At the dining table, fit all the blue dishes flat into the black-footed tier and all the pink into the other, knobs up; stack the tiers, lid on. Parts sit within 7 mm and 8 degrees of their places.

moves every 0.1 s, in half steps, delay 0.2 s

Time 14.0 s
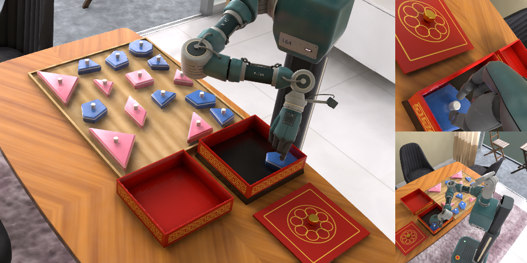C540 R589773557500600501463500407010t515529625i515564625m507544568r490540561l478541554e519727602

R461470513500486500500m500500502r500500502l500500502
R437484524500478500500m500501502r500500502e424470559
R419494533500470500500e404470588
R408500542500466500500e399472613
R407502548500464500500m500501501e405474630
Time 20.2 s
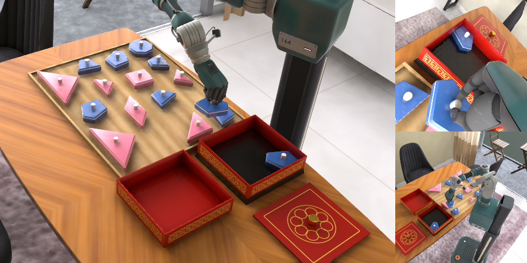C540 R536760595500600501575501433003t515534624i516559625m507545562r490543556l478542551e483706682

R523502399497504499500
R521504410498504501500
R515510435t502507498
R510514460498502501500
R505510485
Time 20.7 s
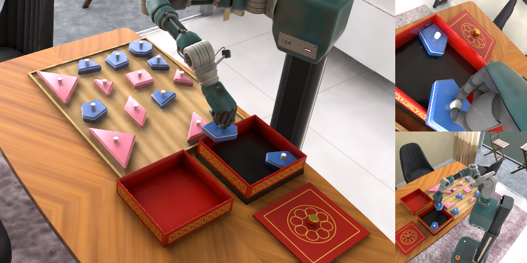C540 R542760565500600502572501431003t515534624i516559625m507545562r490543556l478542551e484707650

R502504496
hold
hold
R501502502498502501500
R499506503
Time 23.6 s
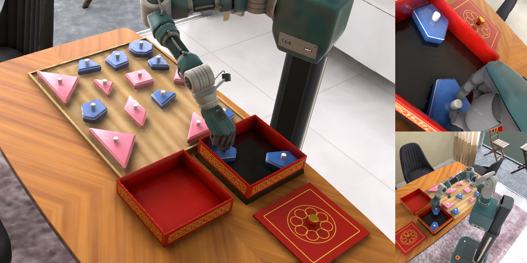C540 R542776562500600500571500429008t515530624i516563625m507544566r490541559l478540554e485714648

R501472502t500497500i500502500m499500502r500501503l500500503
R498456501r500500502
R493452504m500500502r500500502l500500502
R473460513501502502500m500500502
R449476524m500500502
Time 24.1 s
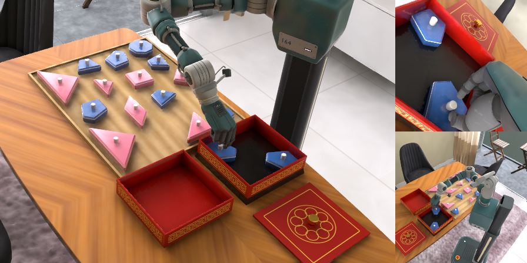C540 R541769563500600499571500429013t515527624i515567625m506543571r490541565l478539558e484710649

R425490532500504500500m500500502e490488559
R411498539500504500500l501500500
R403502541500506500500
R401502542
R399500543502504499500
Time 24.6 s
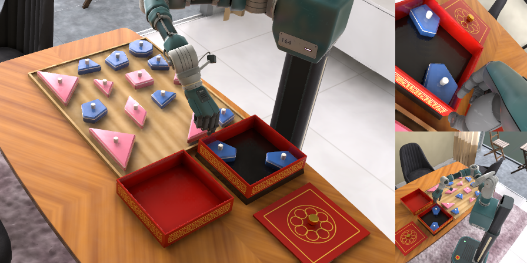C540 R523764570499600499569500427013t515527624i515567625m506543573r490541566l479539559e482709665

R399500543502506499500
R401500542501506502500e503490548
R401502542501504502500e503492538
R401500542501504502500e503494531
R401500542500504500500e504496528
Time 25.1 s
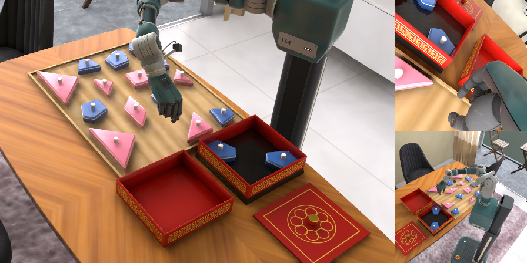C540 R497764581500600500565500424013t515527624i515567625m507543574r490541566l479539559e483708679

R401500542500506500500e503496519
R401500542
R401500542501506502500
R403500541
R403502541501504502500
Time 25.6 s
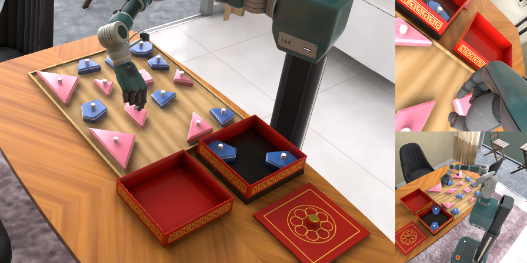C540 R472764591500600500562500422013t515527624i515567625m507543574r490541566l479539559e483708683

R405502540500504500500
R417510537500506500500
R434518531e496502467
R458526520e499500472
R482526509
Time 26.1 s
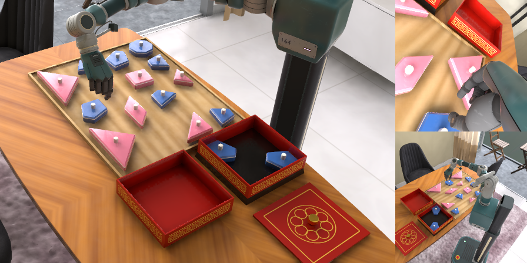C540 R445765602500600499558499419013t515527624i515567625m507543574r490541566l479539559e483710678

R495520503
R501508502501502502500
hold
hold
R502506499
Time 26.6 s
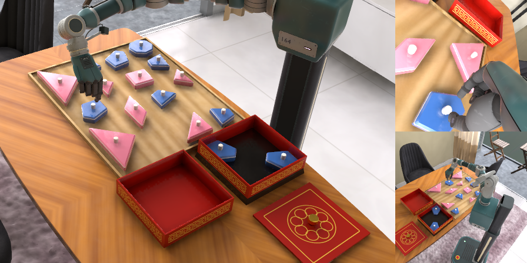C540 R440770604500600500558500418013t515527624i515567625m507543574r490541566l479539559e483711676

R499516498t500501500i500499500
R499524498t500503500i500497500
R500528500t500501500i500499500
R501530502t500502500i500498500
R503528501t500505499i500494499m500500498r500500498l500500498
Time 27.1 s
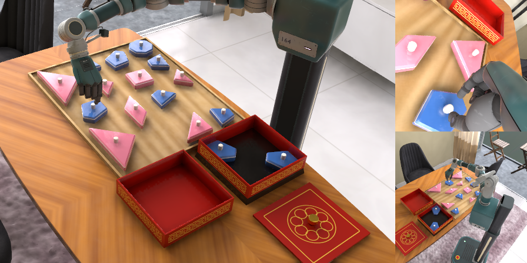C540 R440773604500600500558500418012t515528624i515566625m507543574r490541566l479539559e483712675

R504518500t500503500i500497500m500500501r500499500l500500501
R503512501i500498500m500500501l500500501
Rt500505499i501495499m500500498r500500498l500500499
Rt500507498i501493498r500500497l501500497
Rm500500497
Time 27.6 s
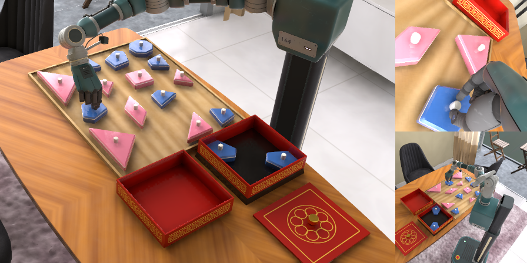C540 R439779604500600500558500418006t515531624i515562625m507543574r490540565l479539560e483714673

Rt500506499m500500497r500500497l501501497
Rm500500497r500500497
R503500501i501495499m500500497l500500498
Rm500500497r500501497l500500498
Rt501506498i501494498m500500497l500500498
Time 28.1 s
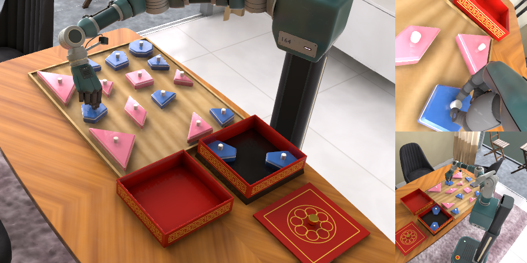C540 R439779604500600500558500418003t515534624i516559624m507543569r490540561l479540555e483714673

hold
Rt501507498m500500497r500501498l500501498
hold
R506496501502498499500
R506488501m500501499r499501499l500501499
R504474500500500500500
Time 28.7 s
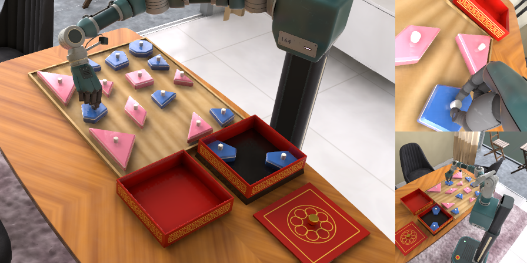C540 R439779604500600500558500418002t515534624i516559624m507543564r490541557l478541552e483715673

R504454500
R510432501
R528426496
R555436493
R582456487
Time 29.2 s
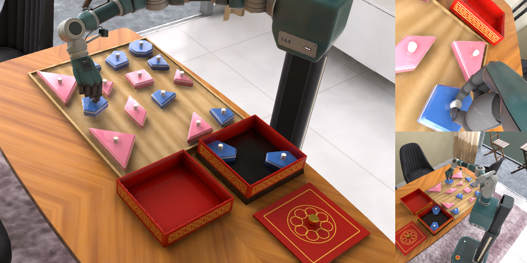C540 R440770604500600500558500419003t515534623i516560624m507544563r490542556l478542551e483711675

R600476485e506482551
R611490483500498500500e508486545
R615498483e509490540
R615500483
R615500483
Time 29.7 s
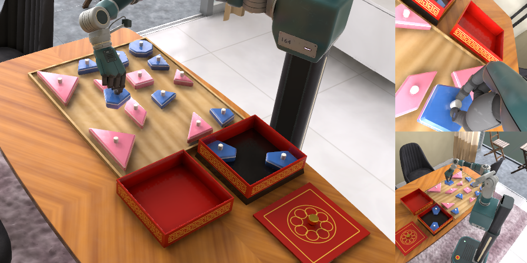C540 R461760601500600501558501419003t515534623i516560624m507544563r490542556l478542551e484706688

R615500483
R613500484499498498500
R613500484
R615502483
R615502483
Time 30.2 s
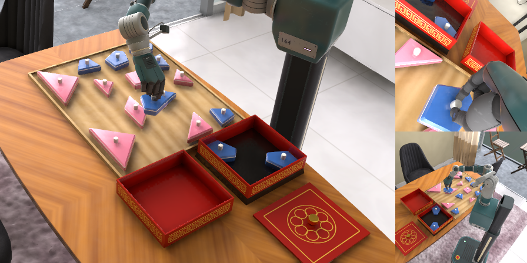C540 R491759596500600501559501419003t515534623i516560624m507544563r490542556l478542551e486706693

R615500483
R615500483500498500500e491496463
R615500483e490496454
R614500481e489496443
R615500483
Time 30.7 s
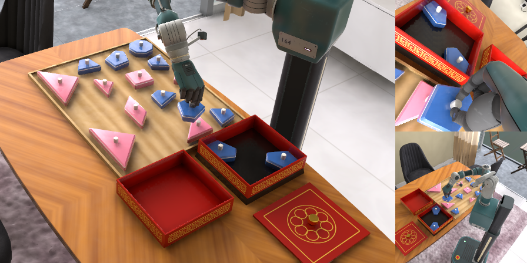C540 R521760592500600501560501420003t515534623i516560624m507544563r490542556l478542551e484707687

R615500483
R615500483
R611502483499498498500
R603502486
R583506489
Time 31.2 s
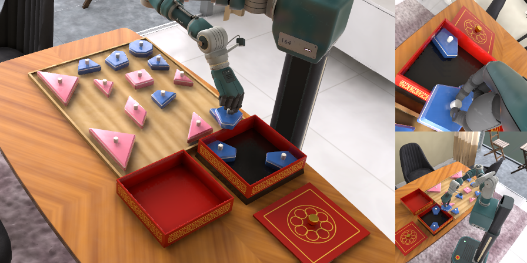C540 R553759586500600501561501420003t515534623i516560624m507544563r490542556l478542551e482708661

R557512492e510504446
R531512497e506500472
Re502494492
R504504502
hold
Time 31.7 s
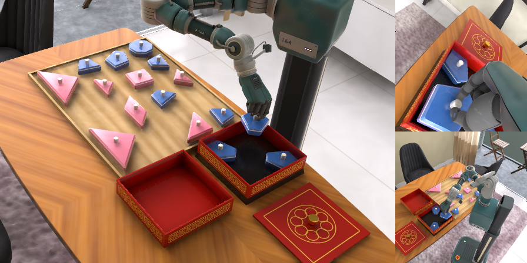C540 R569761584500600501561500421003t515534623i516560624m507544563r490542556l478542551e485711648

hold
hold
R503502501499502503500
R503506501498504504500
R503512501
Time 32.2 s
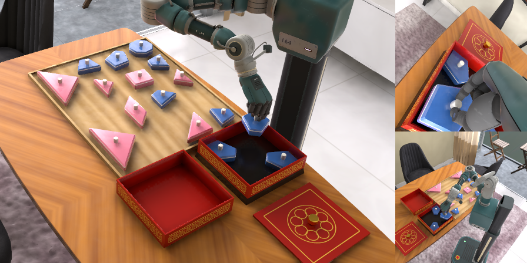C540 R569761584501600501561500421003t515534623i516560624m507544563r490542556l478542551e485710648

R503518501499502503500
R503528501
R503538501
R501542502
R501540502
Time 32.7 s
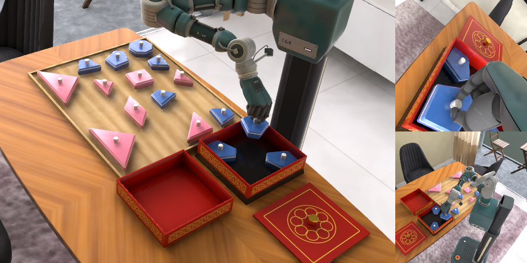C540 R569765584498600500559501419003t515534623i516560624m507544563r490542556l478542551e485713647

R503534501
R503528501
R503522501
R503514501
R503508501
